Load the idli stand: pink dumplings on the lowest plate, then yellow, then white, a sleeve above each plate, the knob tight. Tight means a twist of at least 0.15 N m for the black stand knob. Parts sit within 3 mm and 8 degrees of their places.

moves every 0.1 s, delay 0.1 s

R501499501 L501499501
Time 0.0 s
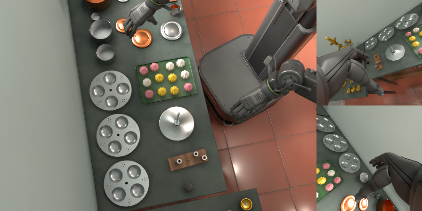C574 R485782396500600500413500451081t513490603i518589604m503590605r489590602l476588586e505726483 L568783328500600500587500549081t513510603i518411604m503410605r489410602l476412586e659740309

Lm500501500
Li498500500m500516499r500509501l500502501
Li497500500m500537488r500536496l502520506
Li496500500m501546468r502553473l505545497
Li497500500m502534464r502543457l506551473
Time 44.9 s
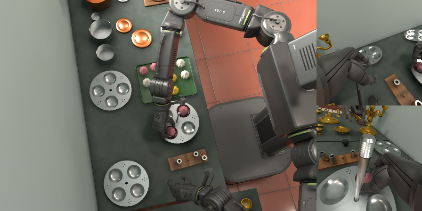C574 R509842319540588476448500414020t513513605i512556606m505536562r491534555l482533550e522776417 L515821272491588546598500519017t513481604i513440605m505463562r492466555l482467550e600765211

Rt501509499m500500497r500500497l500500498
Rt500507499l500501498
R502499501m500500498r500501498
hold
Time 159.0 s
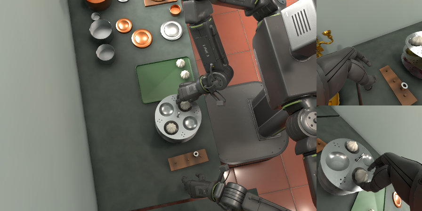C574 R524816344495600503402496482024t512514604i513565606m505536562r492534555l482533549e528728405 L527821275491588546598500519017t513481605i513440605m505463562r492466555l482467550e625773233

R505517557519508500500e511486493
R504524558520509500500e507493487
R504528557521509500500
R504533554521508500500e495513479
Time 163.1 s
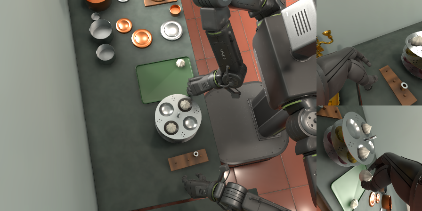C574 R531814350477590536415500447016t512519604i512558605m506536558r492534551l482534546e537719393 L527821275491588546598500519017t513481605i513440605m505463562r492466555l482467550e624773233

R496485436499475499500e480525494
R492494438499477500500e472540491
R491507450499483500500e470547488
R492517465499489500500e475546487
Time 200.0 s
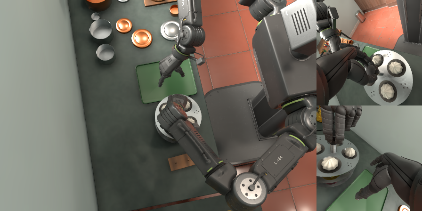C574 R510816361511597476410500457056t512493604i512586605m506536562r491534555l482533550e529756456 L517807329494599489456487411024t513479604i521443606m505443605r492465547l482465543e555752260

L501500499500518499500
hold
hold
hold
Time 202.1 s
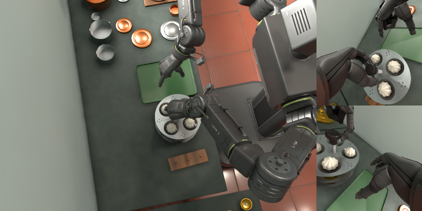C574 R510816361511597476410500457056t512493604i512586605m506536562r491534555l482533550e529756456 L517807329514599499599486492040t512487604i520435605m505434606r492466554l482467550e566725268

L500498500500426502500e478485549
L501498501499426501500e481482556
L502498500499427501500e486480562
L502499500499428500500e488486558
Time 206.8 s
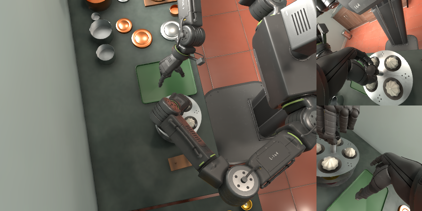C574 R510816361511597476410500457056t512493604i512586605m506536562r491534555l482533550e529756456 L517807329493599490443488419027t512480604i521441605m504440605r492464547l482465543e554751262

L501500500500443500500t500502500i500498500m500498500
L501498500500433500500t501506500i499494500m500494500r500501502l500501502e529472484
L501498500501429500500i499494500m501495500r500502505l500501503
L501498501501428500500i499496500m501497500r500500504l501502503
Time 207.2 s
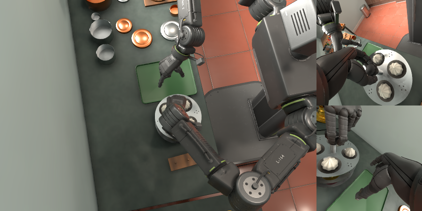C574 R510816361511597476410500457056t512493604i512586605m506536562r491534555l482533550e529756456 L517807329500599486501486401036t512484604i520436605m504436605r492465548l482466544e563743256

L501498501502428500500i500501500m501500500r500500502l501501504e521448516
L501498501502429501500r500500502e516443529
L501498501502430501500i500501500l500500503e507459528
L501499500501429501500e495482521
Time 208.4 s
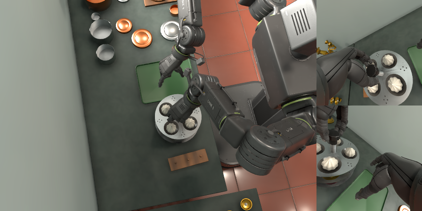C574 R510816362511597476410500457056t512493604i512586605m506536562r491534555l482533550e529756456 L516807329508599510567487574039t512486604i520435605m505435605r492466555l482467550e559719288

L503499501499449500500t500498500i500502500m500503500e492495539
L503499501499467500500t500495500i500505500m500505500
Lm500505500
Lt500496500i500505500m500505500
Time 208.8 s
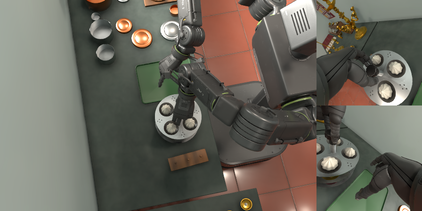C574 R510816362511597476410500457056t512493604i512586605m506536562r491534555l482533550e529756456 L517807329502599512519488597033t513484604i520438605m505438605r492466555l482467550e557718297

L501500499t500496500i500505500m500506500
Li500499500m500500499
Lt500499500m500499499
Lt501494499i500504499m500505499
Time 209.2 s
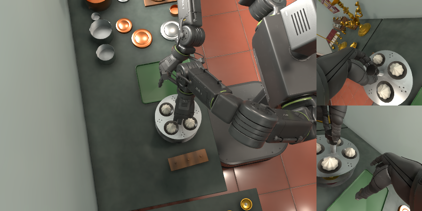C574 R510816361511597476410500457056t512493604i512586605m506536562r491534555l482533550e529756456 L517807329502599512516488598028t513481604i520440605m506440605r492467555l482467550e557718298

Lt501486496i499509498m499510497r500500498l500500498
Lt502480494i499512497m499513496
L501499499500501500500r500500497l501500498
L501499500500510500500l501499498
L501499500500522500500r500500498
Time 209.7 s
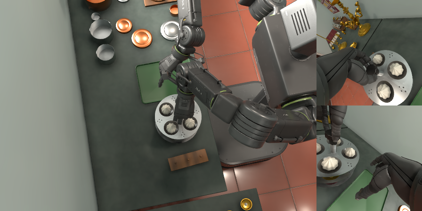C574 R510816361511597476410500457056t512493604i512586605m506536562r491534555l482533550e529756456 L517807329502599511517488598024t513479604i520442605m505442605r492467553l482467548e557718297

L501499500501540500500r500500498l500500498e509496482
L500499500501555500500
L500499500500566500500t500483495i499509498m500509497r500500498l500500498
L501499500500571500500t501481494i499510498m500510497r500500498e517504454
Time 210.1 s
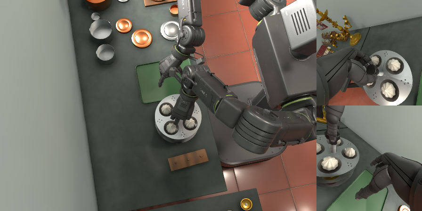C574 R510816361511597476410500457056t512493604i512586605m506536562r491534555l482533550e529756456 L517807329507599510558488581024t513479604i520442605m504442605r492467551l482467545e560717289

L501500501500572500500l500499498e514517442
L502500501500573500500r499499498
L502500501501573501500e513536436
L502500500501573501500e512541441
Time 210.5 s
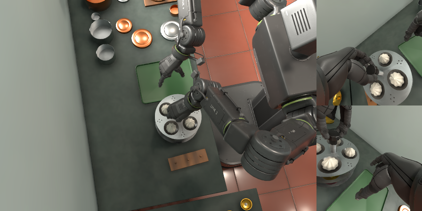C574 R510816361511597476410500457056t512493604i512586605m506536562r491534555l482533550e529756456 L517807329513599502598487515024t513479604i520442605m504442605r492466548l482466543e565723271

L502500500501573501500
L502500500500573501500
L502500500500573501500
L502500500501573501500
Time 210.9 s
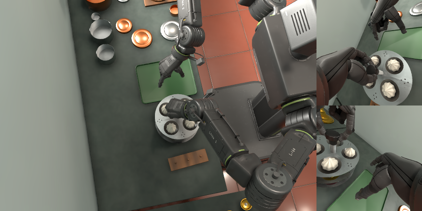C574 R510816361511597476410500457056t512493604i512586605m506536562r491534555l482533550e529756456 L517807329510599492578487439024t513479604i521442605m504442605r491466548l482466543e567736257

L502500500501573500500
L502500500501573499500e476544501
L502500500501574498500t499481494i498510497m501511496r500499499l500499500e471533513
L502500500501573498500e469523522
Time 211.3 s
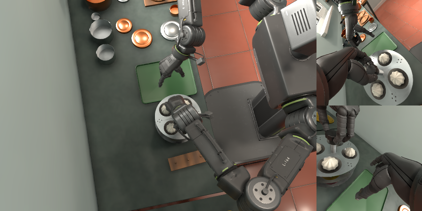C574 R510816361511597476410500457056t512493604i512586605m506536562r491534555l482533550e529756456 L517807329500599486511486402024t514478604i521442605m505442605r491466548l482466543e561750255

L502500500502564498500e471514525
L502500499501552498500e477502525
L502500499501534499500
hold
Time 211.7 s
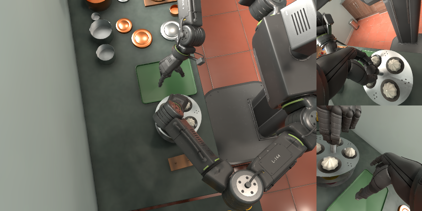C574 R510816361511597476410500457056t512493604i512586605m506536562r491534555l482533550e529756456 L517807329493599490446488416024t513478604i520442605m506442605r491465547l482465543e554752262

hold
L502499500499503499500
hold
hold
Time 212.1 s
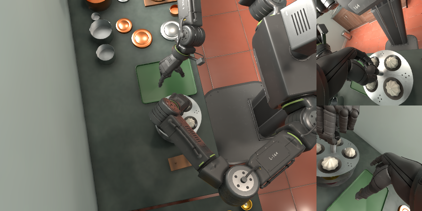C574 R510816361511597476410500457056t512493604i512586605m506536562r491534555l482533550e529756456 L517807329493599491438489423024t512478604i520442605m506442605r491465547l482465543e553752263

hold
L501500500500499500500t500490498i499506499m500506498r500499500
L501500500500496500500t500499500i500501500m500501500r500500499
L501500500500487500500t500501500i500499500m500499500r500501500e505496495
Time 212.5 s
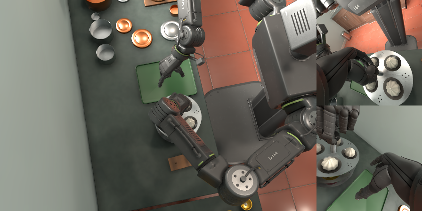C574 R510816361511597476410500457056t512493604i512586605m506536562r491534555l482533550e529756456 L517807329493599491438489422026t512480604i520442605m506441605r492465547l482465543e553752263

L501500500499475500500t500501500i500498500m500498500r500501500
L500500499499458500500t500501500i500497500m500498500
L501500499500443500500t500502500i500497500m500498500e525482481
L500499500500434501500t501506500i500495500m500495500r500500503l500501501
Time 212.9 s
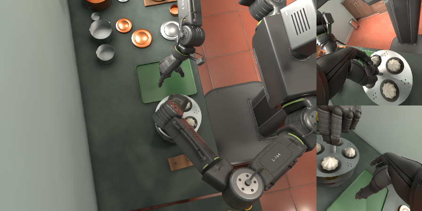C574 R510816361511597476410500457056t512493604i512586605m506536562r491534555l482533550e529756456 L516807329497599487473487405031t512482604i520438605m506438606r492466547l482465543e558749259

L501498500501429501500m499495499r500501503l500502504e530461492
L501498500501428501500t500503500i500498500r500501506l500501503e527455502
L501498501502428501500t500501500m500499500l501501504e523448515
L501498501502429501500m500501500l501501503
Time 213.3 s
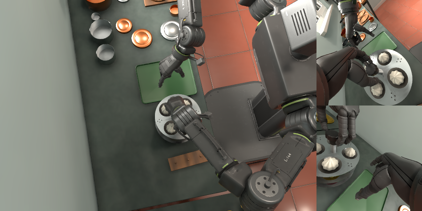C574 R510816361511597476410500457056t512493604i512586605m506536562r491534555l482533550e529756456 L517807329506599488549486414039t513486604i520435605m505434605r492467553l482466547e567735258

L501498501502430500500r500500502e507459529
L501498500501429500500e495482520
L500498499501428501500l500500501
L499498499500427502500r500499501l500500501
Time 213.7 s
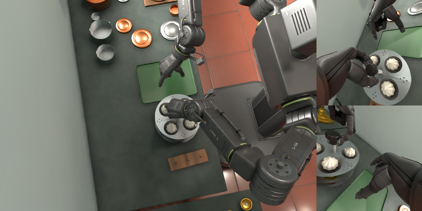C574 R510816361511597476410500457056t512493604i512586605m506536562r491534555l482533550e529756456 L517807329514599496595486473039t513487604i520435605m505435605r492467555l482467549e567725266

L499498499500426503500
L500499500499426502500e479485550
L501499500499426501500e481485555
L501499500499426501500
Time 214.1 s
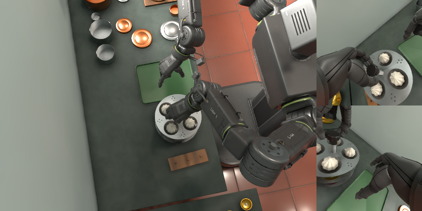C574 R510816361511597476410500457056t512493604i512586605m506536562r491534555l482533550e529756456 L517807329511599507585487550039t513487604i520435605m505435605r492466555l482467550e561721280

L502499500499428500500e483495550
L503499500499437500500e488494546
L503499500499449500500t500498500i499502500m500502500e493495539
L503499500499467500500t500495500i499505500m500504500
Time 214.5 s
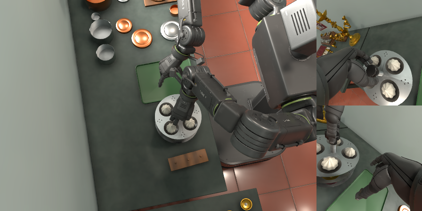C574 R510816361511597476410500457056t512493604i512586605m506536562r491534555l482533550e529756456 L517807329504599512531488594038t513486604i520435605m505435605r492466555l482467550e558718295

Lm500504500
Lt500495500i500505500m500504500
Lt500496500i500505500m500504500
Lt500496500i501500500m500504500
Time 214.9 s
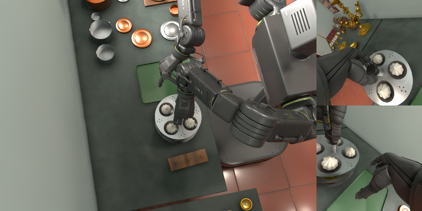C574 R510816361511597476410500457056t512493604i512586605m506536562r491534555l482533550e529756456 L517807329502599511516488598028t513481605i520441606m505441605r492466555l482467550e557718298

Lt500501500i500499500m500504500
Lt500496499i500503499m500501499
Lt501488497i499508498m500504498r500500498l500500498
Lt501484496i499509498m500506498
L501499500500501500500t501486496r500500497l501500498
L501499500500510500500t501486496m500507498l501499498
L500500500500522500500r500500498
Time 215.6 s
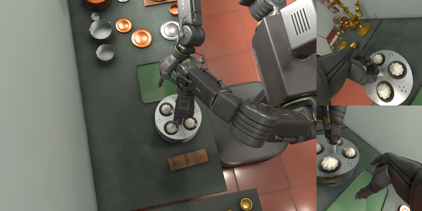C574 R510816361511597476410500457056t512493604i512586605m506536562r491534555l482533550e529756456 L517807329502599511517488598025t513479604i520442605m505442605r492466553l482467548e557718298

L500500500501540500500t501486496i499509498r500500498l500500498e508496481
L500500500501556500500t501485496r500500498l500500498e510501466
L500500500501566500500t502485496r500500498e510509451
L500500500500571500500t502483495i499509498m500508497r500500498l500500498
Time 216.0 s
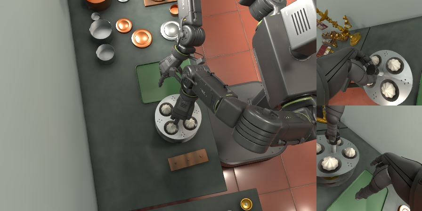C574 R510816361511597476410500457056t512493604i512586605m506536562r491534555l482533550e529756456 L517807329508599510558488581025t512479604i520442605m505442605r492466550l482467545e560718289

L501499501500572501500t503480494i498510498m500509497r500500498l500499498
L501500501500573501500r500499498e517519445
L501500501501573501500e516530442
L502500501500573500500l500499499
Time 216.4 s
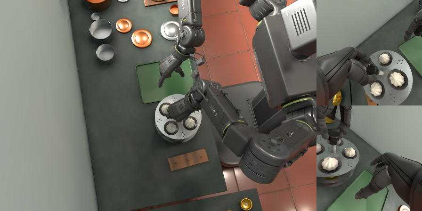C574 R510816361511597476410500457056t512493604i512586605m506536562r491534555l482533550e529756456 L517807329513599502598487515024t513479604i520442605m505442604r492465548l482466543e565724270

L502500501500573500500
L502500501500573501500i499511497r499499499
L502500501501573501500
L502500500501573501500
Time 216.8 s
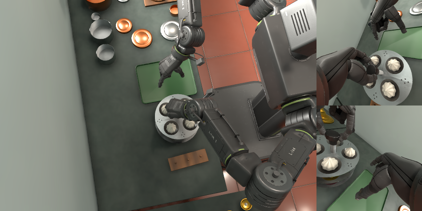C574 R510816361511597476410500457056t512493604i512586605m506536562r491534555l482533550e529756456 L517807329510599491578487439024t513479604i520442605m505442605r492465547l482465542e567736257

L502500500502573500500
L502500500501574499500
L503500500501574499500e471535512
L503500500501573499500t500481494e469522522
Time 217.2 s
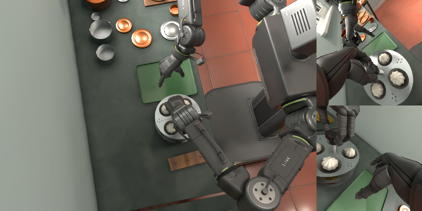C574 R510816361511597476410500457056t512493604i512586605m506536562r491534555l482533550e529756456 L516807329500599487510487401024t514478604i520441605m505442605r491464547l482465542e561750255

L503500500501564498500e472511525
L503500500501552498500e477502525
L503500500501534499500
L502500500500519499500
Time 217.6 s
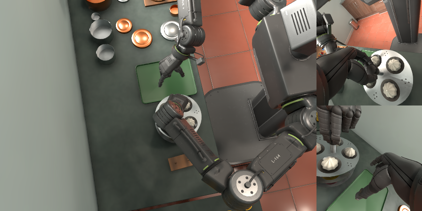C574 R510816361511597476410500457056t512493604i512586605m506536562r491534555l482533550e529756456 L516807329493599490446488417024t513478604i520442605m505442605r491464547l482465542e554753262

hold
hold
hold
hold
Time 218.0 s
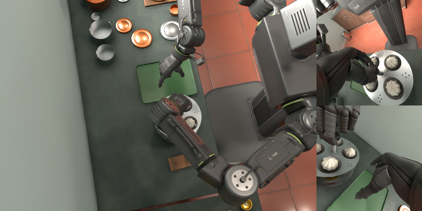C574 R510816361511597476410500457056t512493604i512586605m506536562r491534555l482533550e529756456 L516807329493599491437489423024t513478604i520442605m505442605r491464547l482465542e553752263

L502500499500499500500t500489498i499506499m500505499
L502500499500496500500t500499500i500501500m500501500e502496499
L502500499500487500500t500501500i500499500m500499500
L501500500499475500500t500501500i500498500m500498500
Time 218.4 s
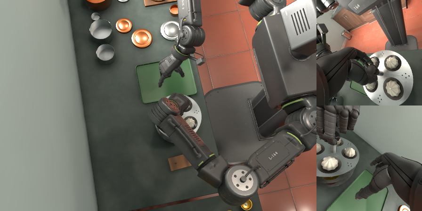C574 R510816361511597476410500457056t512493604i512586605m506536562r491534555l482533550e529756456 L517807329493599491441489420027t512480605i520441605m505441605r491464547l482465542e553751263

L501500499499458500500t501501500i500497500m500498500e518489484
L500500500500443500500t501502500i500497500m500498500
L500499500500433501500t500506500i500495500m500494500r500501502l500501501e530473482
L500499500501429501500i500497500m500494500r500502505l500502504e530462491
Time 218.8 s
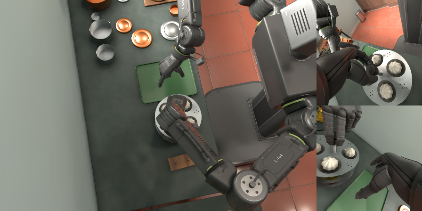C574 R510816361511597476410500457056t512493604i512586605m506536562r491534555l482533550e529756456 L517808329499599487491487401033t513483605i520437606m505437605r491465547l482465543e560747257

L501498500501428501500m500497500r500500504l500501503e527454502
L501498501502428501500t500501500r500500502l500500504e522447516
L501498501502429501500m500501500r500500502l501501503
L502498501502430500500l501501503e508458529
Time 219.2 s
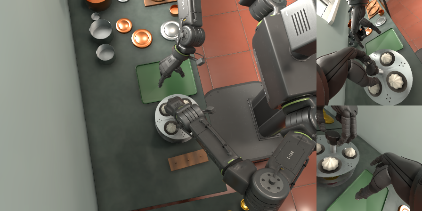C574 R510816361511597476410500457056t512493604i512586605m506536562r491534555l482533550e529756456 L517808329508599489565487425039t513487605i520435606m505434605r491466552l482467547e568730261

L502498500501429500500r500500502l501501502e496482521
L500498499501428501500r500500502
L498498499500427502500l500500501
L498498499500426502500r500500502
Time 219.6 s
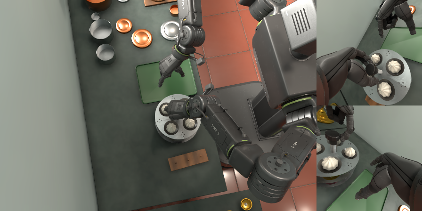C574 R510816361511597477410500457056t512493604i512586605m506536562r491534555l482533550e529756456 L517807329514599499599486492039t513486605i520435606m505435605r491466554l482467549e566724269

L500498500499426502500e478485550
L501499500499426501500e481485555
L502499500499427501500
L502499500499428500500e483495550
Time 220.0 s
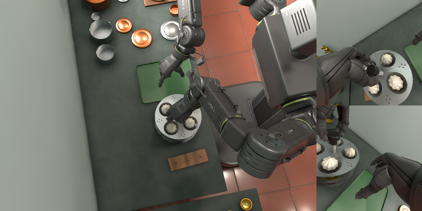C574 R510816361511597476410500457056t512493604i512586605m506536562r491534555l482533550e529756456 L517807329509599509574487567039t513486605i520435606m505435605r491466556l482467550e560719284

L503499500499437500500e488495546
L503499500499449500500t500498500i500503500m500502500e492495539
L502499500499467500500t500495500i500506500m500505500
Lt500495500
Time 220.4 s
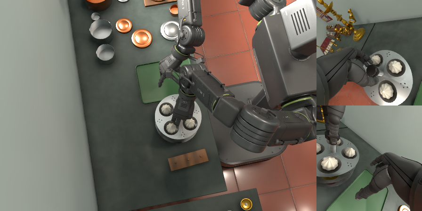C574 R510816362511597476410500457056t512493604i512586605m506536562r491534555l482533550e529756456 L517807329503599512522488597035t513485605i520438606m505437605r491466556l482467550e557718297

L501500500500493500500t500495500i500506500m500505500
Lt500496500i500506500m500505500
Lt500496500i499501500m500505500
Lt500497499i499503499m500501499
